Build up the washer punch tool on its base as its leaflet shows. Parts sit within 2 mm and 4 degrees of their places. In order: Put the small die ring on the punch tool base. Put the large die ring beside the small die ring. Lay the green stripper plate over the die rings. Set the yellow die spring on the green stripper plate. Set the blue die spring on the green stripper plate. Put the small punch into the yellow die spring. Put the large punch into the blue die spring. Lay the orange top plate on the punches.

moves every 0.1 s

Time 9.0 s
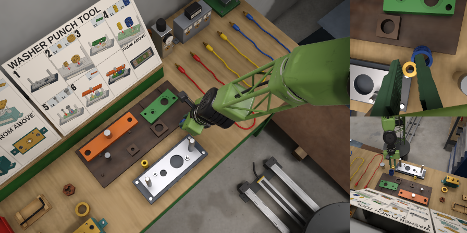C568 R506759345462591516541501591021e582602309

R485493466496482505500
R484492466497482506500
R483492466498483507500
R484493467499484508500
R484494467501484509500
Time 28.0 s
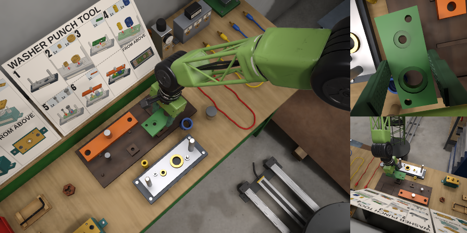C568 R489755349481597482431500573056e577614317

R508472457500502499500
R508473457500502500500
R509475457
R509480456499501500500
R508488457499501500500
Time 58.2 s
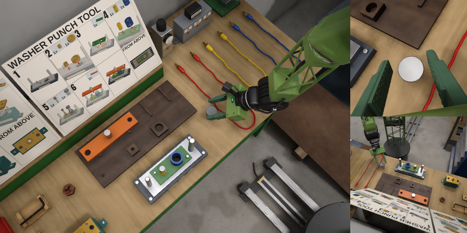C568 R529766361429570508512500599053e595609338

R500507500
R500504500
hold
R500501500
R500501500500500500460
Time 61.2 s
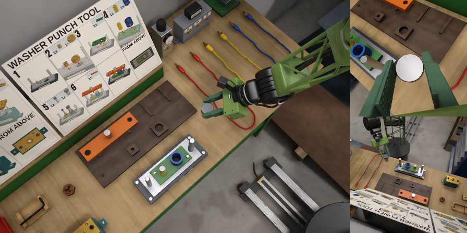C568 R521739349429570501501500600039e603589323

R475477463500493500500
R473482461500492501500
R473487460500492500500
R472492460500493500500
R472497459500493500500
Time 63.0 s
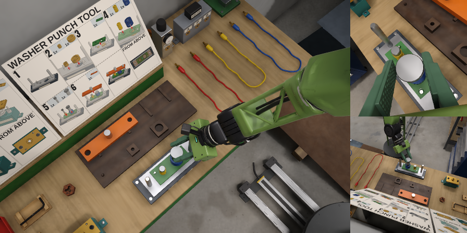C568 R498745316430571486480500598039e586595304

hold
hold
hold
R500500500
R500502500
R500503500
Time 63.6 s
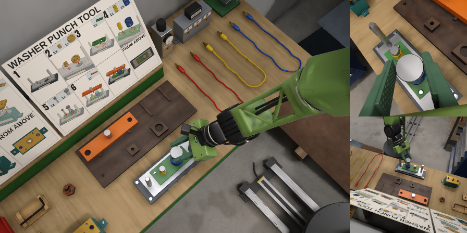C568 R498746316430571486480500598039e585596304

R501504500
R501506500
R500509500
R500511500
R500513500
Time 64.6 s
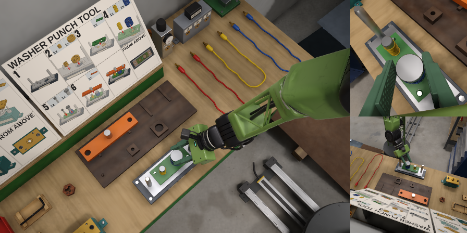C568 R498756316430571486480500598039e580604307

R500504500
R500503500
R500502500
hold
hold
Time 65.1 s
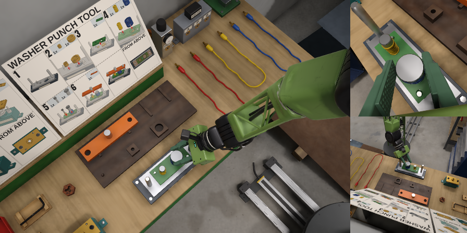C568 R498758316430570486480500598039e579605307

R500501500500500500510
R500501500500500500506
hold
hold
hold
hold
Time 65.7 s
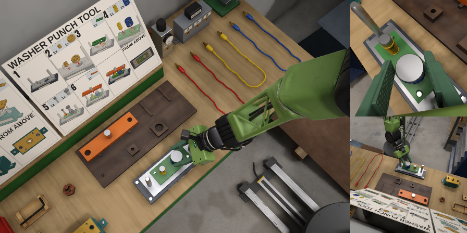C568 R498758316430570486480500598045e579605307

R500493500
R499486500500501500500
R492479504500504498500
R482478508500508495500
R475485510500512493500
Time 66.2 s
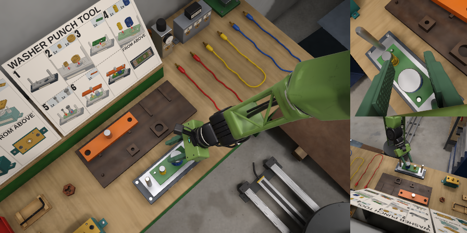C568 R493749319433574492489501599045e582599304

R473493511500514491493
R475499512501516490500
R478500511501517491500
R481501510501517492500
R482502511501517493500
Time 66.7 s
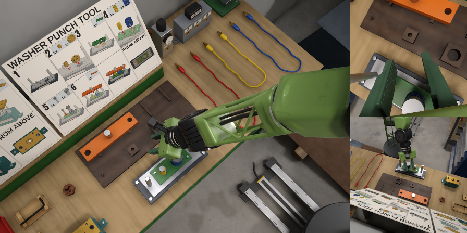C568 R480749325446584511519500598038e577601295

R482502510502517493500
R483502509502518494500
R483502509502518495500
R484501510503518496500
R485501509504518497500
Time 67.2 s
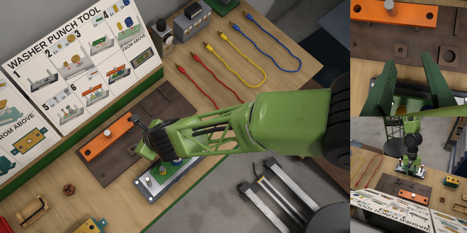C568 R472750330461587530550493586038e570607289

R486502508505518497500
R486503509505518498500
R487502508505518499500
R487502508505518499500
R487501508505518500500
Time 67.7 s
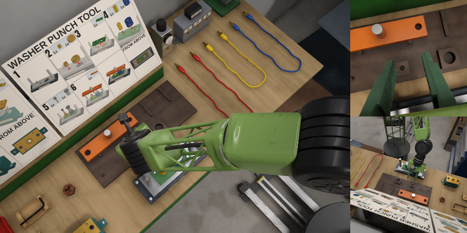C568 R464751334478585548576485563038e562617284

R487502508506517501500
R486502507507517502500
R486502507507517503500
R486502508507517504500
R486502508507517504500
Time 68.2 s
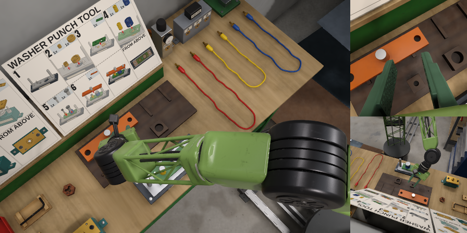C568 R457752339492578562593484533038e553631280

R485503507507516504500
R485504507507516505500
R485504508508516507500
R483506508508515507500
R482507507507514507500
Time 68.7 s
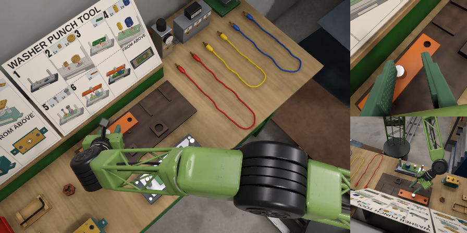C568 R448754342504569572600492501038e545650278

R484509507506512507500
R488510505506509506500
R493510503504505503500
R496510501502503501500
hold
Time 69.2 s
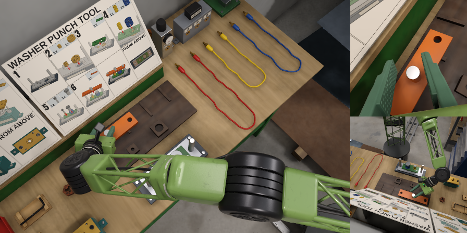C568 R443759344509564576599500488038e540667277

R500503500
hold
hold
R500504500
R500509500
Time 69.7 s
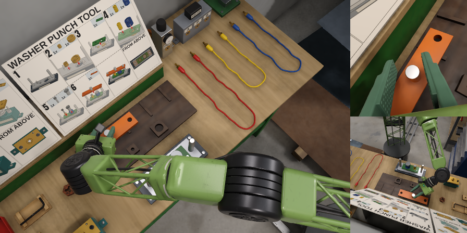C568 R444760344509564576599500488038e539668277

R500514500
R500516499
R501515499
R500515500
R500512501
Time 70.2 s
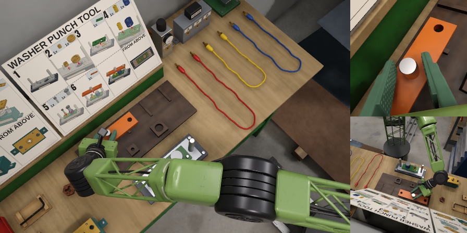C568 R444769344509564576599500488038e538674277

R500508500
hold
R500501500
R500501500500500500462
hold
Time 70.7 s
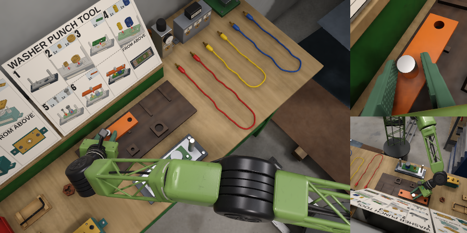C568 R444770344509564576599500488031e538675277

hold
hold
hold
hold
R500494500500499500500
R500488500500497500500
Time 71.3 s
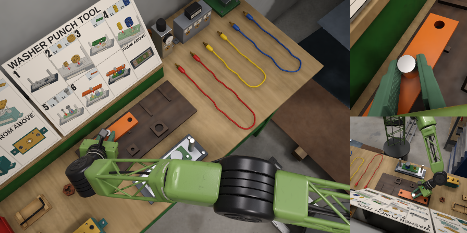C568 R444770344509564576599500488025e538674277

R502480499500492498500
R505475497500488496500
R507475494500485494500
R508480493499484494500
R509484493499483494500
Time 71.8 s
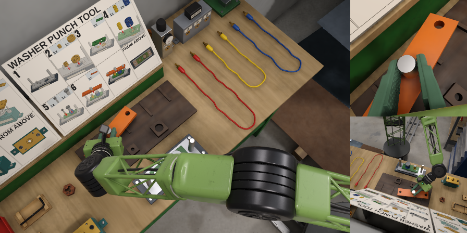C568 R446761343495565576599492513025e543655277

R509486494499483494500
R509488494499483495500
R508488494499483495500
R508489494498483495500
R508490494498483495500
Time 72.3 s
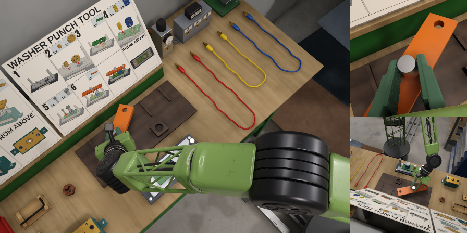C568 R450757340479568570589484542025e550637278

R509490494498483496500
R508491494498483496500
R508491494498483496500
R508492494498483496500
R508491494498483497500
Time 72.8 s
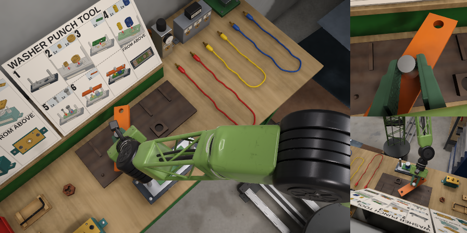C568 R454754336463574557569481570025e557624282

R508491494498482497500
R508491493498482497500
R508492493497483497500
R508492494497483498500
R509492494498482498500
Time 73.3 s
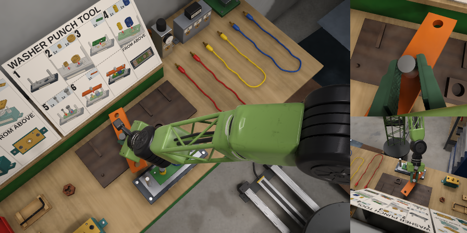C568 R458751332450579535537483591025e564615288

R509492493498482498500
R509492493497482498500
R509492494497482499500
R508492494498482500500
R508491494498482501500
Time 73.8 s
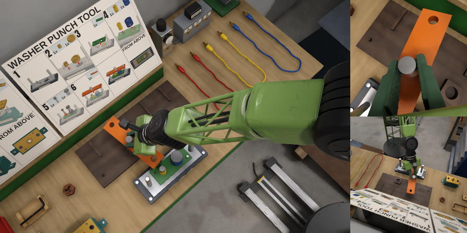C568 R463749328444582512502488599025e570610295

R508490494498482502500
R509490494498482502500
R510492494497482502500
R510492494497482502500
R510492494498483502500
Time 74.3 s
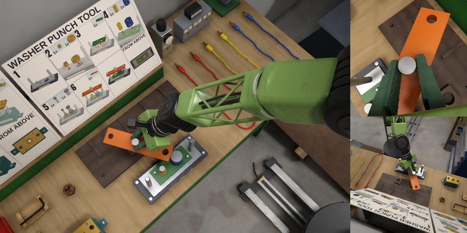C568 R467746324442580489471492595025e575608302

R510491494498483502500
R510491493497482503500
R511492494497482503500
R511492495497483503500
R511491494497483503500
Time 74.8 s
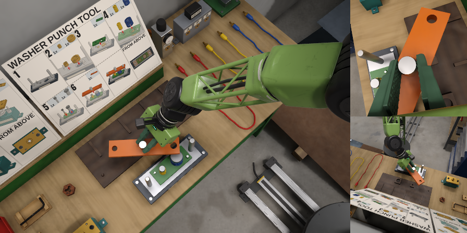C568 R474743319448577463438495578025e577608309

R512492494497482503500
R513492494497482502500
R513491494497483502500
R514491493497483503500
R515492494496482503500
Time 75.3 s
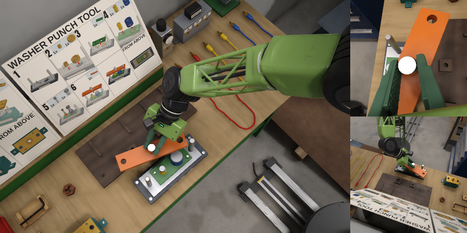C568 R482740314461573443415496553025e578611313

R516492494496482502500
R517492494496483501500
R519493492495483501500
R520495493495484500500
R518499494495486500500
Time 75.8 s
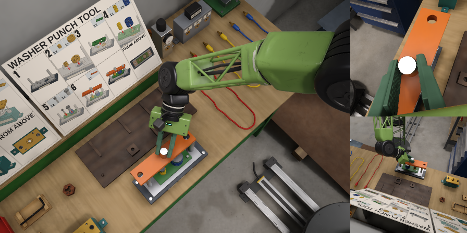C568 R493738310483568428403499522025e576614316

R514502494495489500500
R507507497497494499500
R502508500
R500504501499500500500
hold
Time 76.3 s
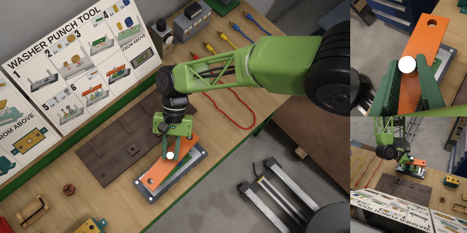C568 R497742308492565424401501512024e574619317

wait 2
R500496500
R499495500
R499494500499503501500
R499494501499506501500
R500494502500508500500
